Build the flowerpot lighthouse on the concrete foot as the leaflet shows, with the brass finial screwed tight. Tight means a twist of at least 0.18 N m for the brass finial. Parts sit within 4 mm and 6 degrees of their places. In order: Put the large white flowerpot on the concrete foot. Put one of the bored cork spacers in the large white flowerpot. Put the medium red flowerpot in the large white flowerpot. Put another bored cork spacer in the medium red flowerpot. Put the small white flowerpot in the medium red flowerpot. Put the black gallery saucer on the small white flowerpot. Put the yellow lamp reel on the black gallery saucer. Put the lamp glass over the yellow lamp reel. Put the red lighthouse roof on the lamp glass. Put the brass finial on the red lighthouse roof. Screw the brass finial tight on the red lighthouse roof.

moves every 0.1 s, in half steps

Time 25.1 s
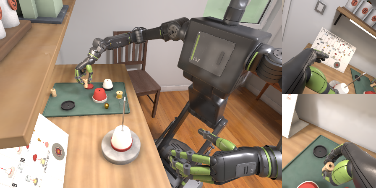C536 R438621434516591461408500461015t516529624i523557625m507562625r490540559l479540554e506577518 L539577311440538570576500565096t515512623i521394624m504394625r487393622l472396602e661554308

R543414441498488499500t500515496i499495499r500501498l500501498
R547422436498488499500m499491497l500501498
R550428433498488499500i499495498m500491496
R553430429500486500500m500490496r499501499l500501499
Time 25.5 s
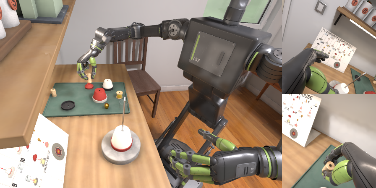C536 R448604421519591463412500453015t515530624i523557625m506562626r491541557l479541552e500572515 L539577311440538570576500565096t515512623i521394624m504394625r487393622l472396602e661554308

R557434426500486500500
R557438424498486499500
R557440424498484499500r500502499
R557440424498484499500
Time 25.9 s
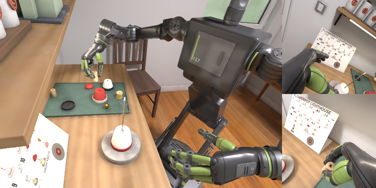C536 R461591405523591465417500444015t515530624i523557624m506562625r490542556l478542551e493575504 L539577311440538570576500565096t515512623i521394624m504394625r487393622l472396602e661554308

R560442423498486499500
R560444423500486500500
R560444423500486500500
R560446421498488499500e471504393
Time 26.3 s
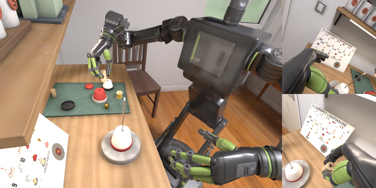C536 R474579388527591468424500435015t515530624i523557624m506562625r490543556l478542551e484578484 L539577311440538570576500565096t515512623i521394624m504394625r487393622l472396602e661554308

R562452422498488499500e478500391
R563456420498488499500
R563466420500490500500
R562474422500492500500
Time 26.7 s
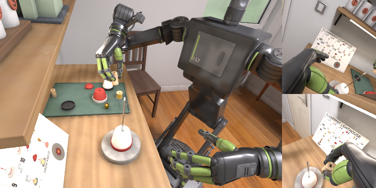C536 R487570371530591471430500429015t515530624i523557624m506562625r490543556l478542551e480576461 L539577311440538570576500565096t515512623i521394624m504394625r487393622l472396602e661554308

R554488434498494499500
R539500452
R522502478497498501500
R508500496t499514496i500496499m499489495
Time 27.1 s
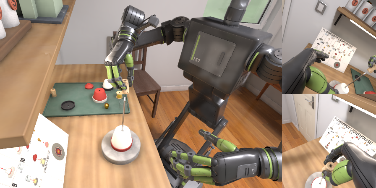C536 R496569359531591471432500427015t515530624i523557624m506562625r490543556l478542551e481575449 L539577311440537570576500565096t515512623i521394624m504394625r487393622l472396602e661554308

hold
hold
hold
hold
R501498504
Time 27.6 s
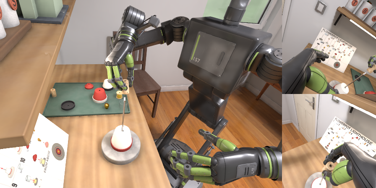C536 R496570359531591471432499427014t515530624i524557625m506562625r490543556l478542551e481575449 L539577311440538570576500565096t515512623i521394624m504394625r487393622l472396602e661554308

hold
R498498506
hold
hold
hold
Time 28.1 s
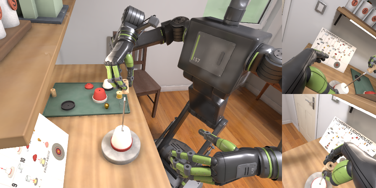C536 R496570359531591471432499427014t515530624i524557625m506562625r490543556l478542551e481575449 L539577311440538570576500565096t515512623i521394624m504394625r487393622l472396602e661554308

R504504499506500506500
R506508496515500513500e501490471
R506510494516500516500
R506510496512500515500
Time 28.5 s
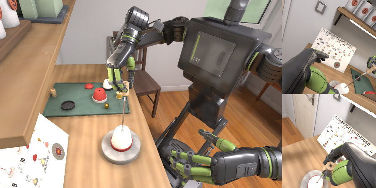C536 R497571359525594477432500426014t515530624i524557625m506562625r490543556l478542551e481573444 L539577311440538570576500565096t515512623i521394624m504394625r487393622l472396602e661554308

R504512499508500509500
R501516503
R501528504
R501540504
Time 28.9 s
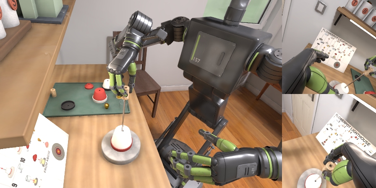C536 R497576358520596482432500426014t515530624i524557625m506562625r490543556l478542551e481574444 L539577311440538570576500565096t515512623i521394624m504394625r487393622l472396602e661554308

R501562504
R501582504
R503592503e519552532
R503594505e523552531
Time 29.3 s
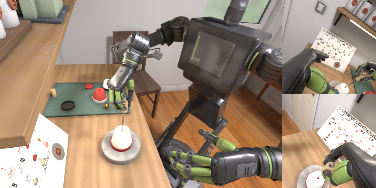C536 R497593358520596482432500427014t515530624i524557625m506562625r490543556l478542551e484583450 L539577311440538570576500565096t515512623i521394624m504394625r487393622l472396602e661554308

R501596504499500502500e523546531
R503594505t501514496i499498499m500488494e522540529
R503576505e518532523
R503556503e514524515
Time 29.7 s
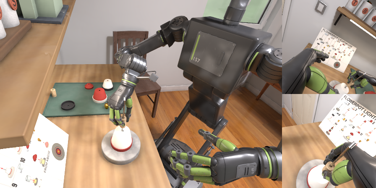C536 R497612358519596481432499427014t515530624i524557625m506562625r490543556l478542551e488592457 L539577311440538570576500565096t515512623i521394624m504394625r487393622l472396602e661554308

R503538503e510516508
R503524503e507510504
R503512503
hold
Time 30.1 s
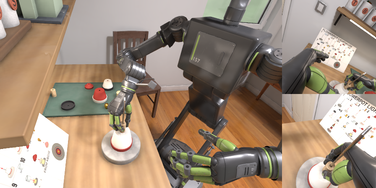C536 R497618358519596481432499427014t515531624i523557625m506562625r490543556l478542551e490594458 L539577311440538570576500565096t515512623i521394624m504394625r487393622l472396602e661554308

hold
Rt500507498i500498499m500494497
R503500503t500499500i500499500m500499500
R501496504t500498500i500502500m500502500
R500490506t500496500i500504500m500504500
R493470515t500490500i500514500m500510500r500499502l500499501
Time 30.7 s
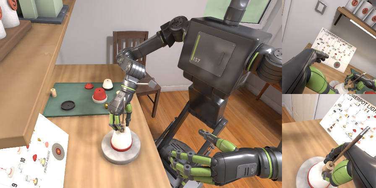C536 R497617359520596481432500427022t515527624i524561625m506566625r490543556l478542551e490594459 L539577311440538570576500565096t515512623i521394624m504394625r487393622l472396602e661554308

R483450526498502499500t500479500i500525500m500523499r500500504l500499503
R468446552497506497500t500470500i499538499m500531499r500499503l500499503
R455454576495508496500t500473500i499528501m500528500r500498506l501499506
R448472592495510496500t500483499i499514500m500516500e496474598
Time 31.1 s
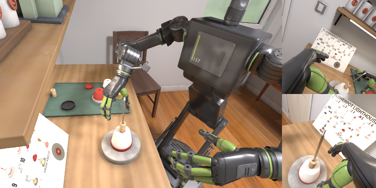C536 R490608369520596478429499429085t515498625i523599625m506597625r490541561l478540555e486588469 L539577311440537570576500565096t515512623i521394624m504394625r487393622l472396602e661554308

R448490597494510494500t500493499i500504500r500501503l501499504e507474610
R452502600494510494500m500501500r500500502e515464617
R452508600493510496500r500500502
R452512598493512496500l500500501
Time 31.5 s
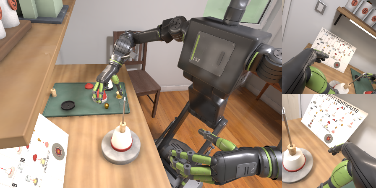C536 R478608392521593471423498436096t515491624i523603625m506603625r490541565l479539559e489580494 L539577311440538570576500565096t515512623i521394624m504394625r487393622l472396602e661554308

R454516599494512494500
R453518600494512494500
R453518600494512494500
R456518599494512494500
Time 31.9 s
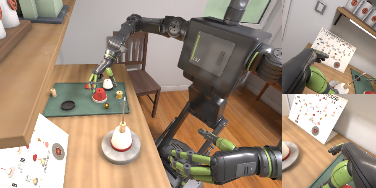C536 R468612413523591465417499444096t515491624i523603625m506603625r490541566l479539560e496559515 L539577311440538570576500565096t515512623i521394624m504394625r487393622l472396602e661554308

R459516598493512496500
R460516592495510496500
R464518587495508496500
R470516570495506496500
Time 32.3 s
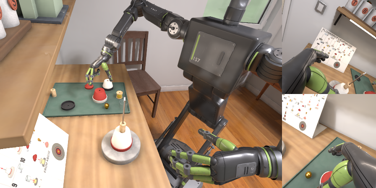C536 R459616432523588459413500450096t515491624i523603625m506603625r490541566l479539560e501537520 L539577311440538570576500565096t515512623i521394624m504394625r487393622l472396602e661554308

R480512548498506499500e508482503
R486512535498504499500e509506510
R487512532498502499500e508512509
R487514533500504500500e511516512
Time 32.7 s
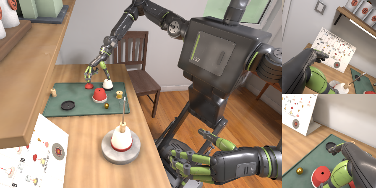C536 R455619439522587457412499453096t515491624i523603625m506603625r490541566l479539560e503535522 L539577311440538570576500565096t515512623i521394624m504394625r487393622l472396602e661554308

R490516530499502497500e515526518
R496528520499502497500e507534511
R502538507498502499500e500536506
R504528501
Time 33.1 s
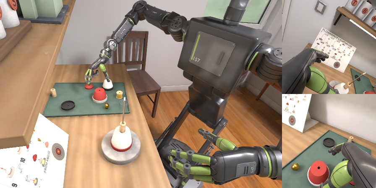C536 R454626443523587455411500455096t515491624i523603625m506603625r490541566l479539560e504542524 L539577311440538570576500565096t515512623i521394624m504394625r487393622l472396602e661554308

R502508501
hold
hold
hold
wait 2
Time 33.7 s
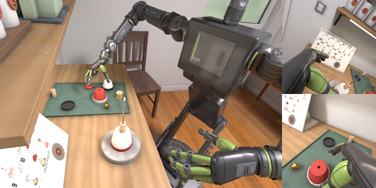C536 R454626443522587455411500455096t515491624i523603625m506603625r490541566l479539560e504543524 L539577311440538570576500565096t515512623i521394624m504394625r487393622l472396602e661554308

R503496499
hold
hold
hold
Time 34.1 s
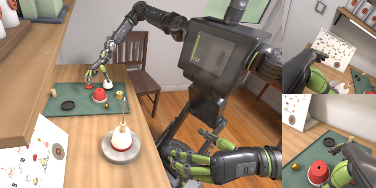C536 R454626443523587455411500455096t515491624i523603625m506603625r490541566l479539560e504543524 L539577311440538570576500565096t515512623i521394624m504394625r487393622l472396602e661554308

R504510495t500507500i500497500m500495500
R504524489
R506536481t500506500i500497500m500495500
R510542478t500506500i500496500m500495500
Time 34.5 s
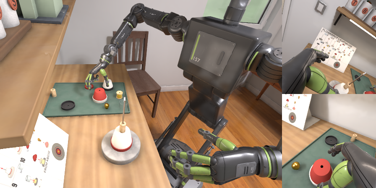C536 R454631440523587456411500455086t515498624i523599626m506598625r490541566l479539560e502546522 L539577311440538570576500565096t515512623i521394624m504394625r487393622l472396602e661554308

R510540478t500507500i500496500m500495500
R510534482t500507500i500496499m500495500
R511526487t500506500i500497499m500495500
R507516492t500506500i500495500m500495500
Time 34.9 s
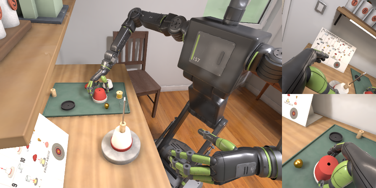C536 R456640436523586455411500454070t515507624i523593625m506591625r490541566l479539560e499552519 L539577311440538570576500565096t515512623i521394624m504394625r487393622l472396602e661554308

Rt500505500i501493500m500495500
Rt500505500i501493500m500495500
Rt499500500i500494500m500499500
Rt500499500i500494500
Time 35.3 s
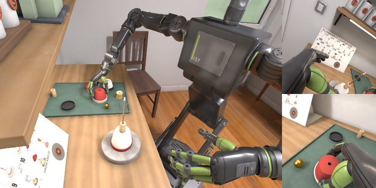C536 R456640435523587455411500454064t515508624i524585625m506588625r490541566l479539560e498552519 L539577311440538570576500565096t515512623i521394624m504394625r487393622l472396602e661554308

Ri500494500
R502500501t500501500i500499500
Rt500513500i499496500m500495500r500500499l500500499
Rt501524498i499491500m500489499r500500497l500500497
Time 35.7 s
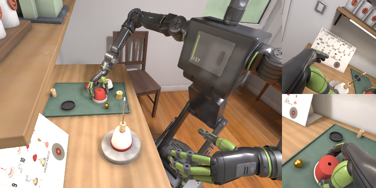C536 R456640435523587455411500455062t515508624i524583625m506588625r490541565l479539560e498553519 L539577311440538570576500565096t515512623i521394624m504394625r487393622l472396602e661554308

Rt502532495i499486499m500486498l501500497
Rt502530495r500500497
Rt502530494i498484498m499484497r500500497l501501498
Rl501500498
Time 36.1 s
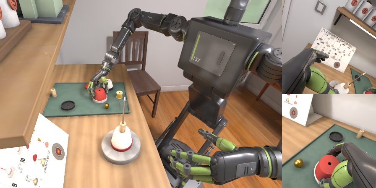C536 R456640435523587455411500455059t515511624i524582625m506587625r490541561l479540556e498552519 L539577311440538570576500565096t515512623i521394624m504394625r487393622l472396602e661554308

Rr500500497l500500498
R500494500l500500498
R501474498500500500500r500501497l500500498
R501446496500498500500
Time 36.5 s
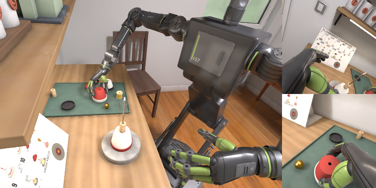C536 R456638435523587456411500455059t515511624i524582625m506587625r490541559l479540553e499551519 L539577311440538570576500565096t515512623i521394624m504394625r487393622l472396602e661554308

R506418489500496500500l500501498
R510402482500494500500t501530495r499501498
R516398472499492502500
R518402464500492500500
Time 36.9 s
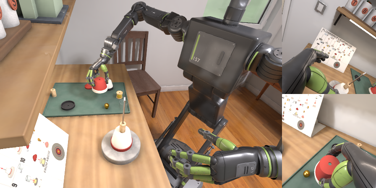C536 R459617431524587457413500450059t515510624i524582625m506587625r490542556l478541551e502543523 L539577311440538570576500565096t515512623i521394624m504394625r487393622l472396602e661554308

R521406456500492500500r500501499l500501499
R525408451498492499500
R527414446498492499500
R531418441498490499500
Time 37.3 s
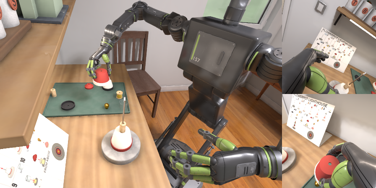C536 R464598420527587459417500445059t515510624i524582625m506587625r490543555l478542551e503542523 L539577311440538570576500565096t515512623i521394624m504394625r487393622l472396602e661554308

R532422437500490500500
R534424431500490500500
R537430428498490499500
R538434426498490499500e448534440
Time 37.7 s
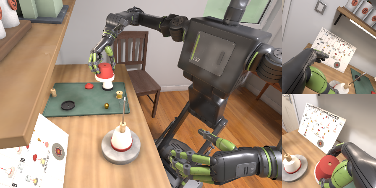C536 R472583405531587461422500438059t515510624i524582625m506587625r490543555l478542551e495551515 L539577311440538570576500565096t515512623i521394624m504394625r487393622l472396602e661554308

R540440425500490500500
R541442421499490502500
R543450417498490499500
R543454415498490499500
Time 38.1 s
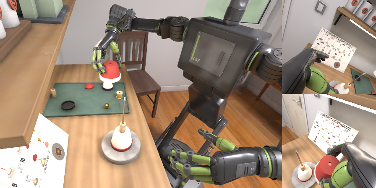C536 R481571388534587463427500432059t515510624i524582625m506587625r490543555l478542551e483556497 L539577311440538570576500565096t515512623i521394624m504394625r487393622l472396602e661554308

R546462414500492500500
R548468413500492500500
R548480413497492501500
R548490415497494501500
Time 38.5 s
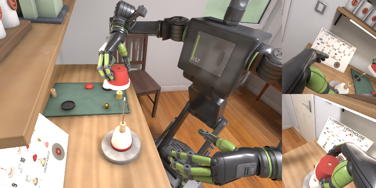C536 R491566368536587465431500428059t515510624i524582625m506587625r490543555l478542551e476558474 L539577311440538570576500565096t515512623i521394624m504394625r487393622l472396602e661554308

R539500433500496500500
R529504453
R514504477
hold
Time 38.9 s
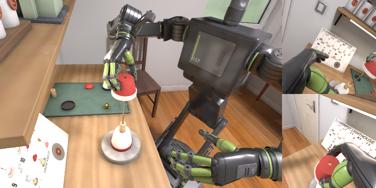C536 R497567359536587466432500427059t515510624i524582625m506587625r490543555l478542551e475559461 L539577311440538570576500565096t515512623i521394624m504394625r487393622l472396602e661554308

hold
hold
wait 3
R499498504
hold
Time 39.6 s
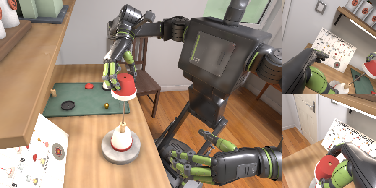C536 R496567359536587466432500427059t515510624i524582625m506587625r490543555l478542551e475559461 L539577311440538570576500565096t515512623i521394624m504394625r487393622l472396602e661554308

hold
hold
R503522503
R506546502
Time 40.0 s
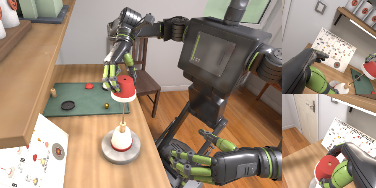C536 R496569359536587466432500427059t515510624i524582625m506587625r490543555l478542551e475560462 L539577311440538570576500565096t515512623i521394624m504394625r487393622l472396602e661554308

R508562501502498501500
R506564500
R504550501
R504532501501500498500m501485498
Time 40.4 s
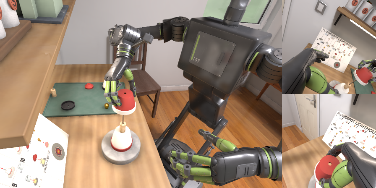C536 R497582359537587467432501426059t515510624i524582625m506587625r490543555l478542551e477566463 L539577311440538570576500565096t515512623i521394624m504394625r487393622l472396602e661554308

R503520503
R501520503
R501532504
R501546504
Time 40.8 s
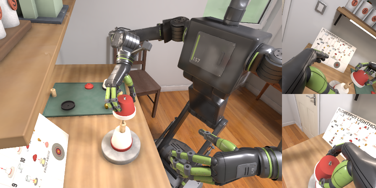C536 R498590359537587467432502426059t515510624i524582625m507587625r490543555l478542551e478569464 L539577311440538570576500565096t515512623i521394624m504394625r487393622l472396602e661554308

R501566504
R501582504
R501588504
R503582505
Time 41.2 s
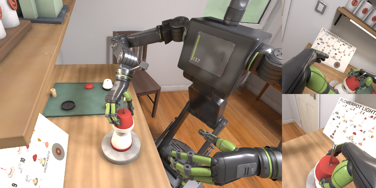C536 R497608359537587467432502427059t515511624i524582625m507587625r490543555l478542551e480577467 L539577311440538570576500565096t515512623i521394624m504394625r487393622l472396602e661554308

R503564505499500502500
R503546503
R503532503
R503520505
